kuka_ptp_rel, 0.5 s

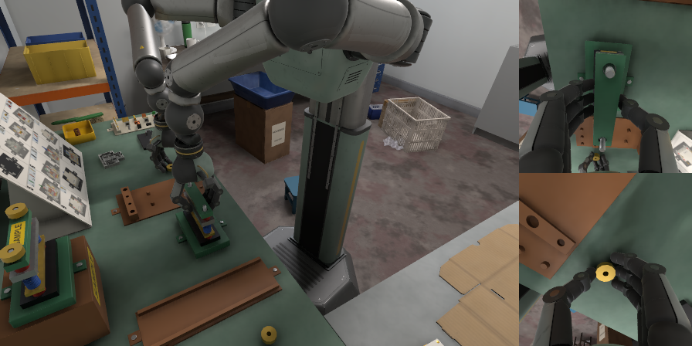R joints 97 51 -126 122 -63 -14 -148, 401 -272 19, 2 -4 -100, 57 -82 4, 25, tips 0 -22 145, 23 16 146, 0 20 147, -23 15 146. L joints 107 11 -121 103 -60 10 -12, 480 35 96, 0 1 -100, 98 -21 0, 28, tips 0 23 145, 23 -22 146, 0 -22 147, -23 -22 146. Torso joints 742. Base. Camera 750 564 600, -54 -61 -58, -75 66 0

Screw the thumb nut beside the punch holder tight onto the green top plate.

R: PTP_REL {A1 1.74, A2 0.66, A3 0.71, A4 1.59, A5 -1.73, A6 1.16, A7 1.10}
R: GRIP(21.3)
R: SET_middle({middle_x 0.0, middle_y 1.0, middle_z -0.2})
R: SET_ring({ring_x 0.0, ring_y 1.1, ring_z -0.1})
L: PTP_REL {A1 0.15, A2 0.01, A3 0.12, A4 0.04, A5 -0.11, A6 0.13, A7 0.03}
L: GRIP(33.8)
L: SET_thumb({thumb_x 0.0, thumb_y 3.5, thumb_z 0.4})
L: SET_index({index_x 0.0, index_y -2.8, index_z 0.4})
L: SET_middle({middle_x 0.0, middle_y -2.9, middle_z 0.4})
L: SET_ring({ring_x 0.0, ring_y -3.9, ring_z -0.4})
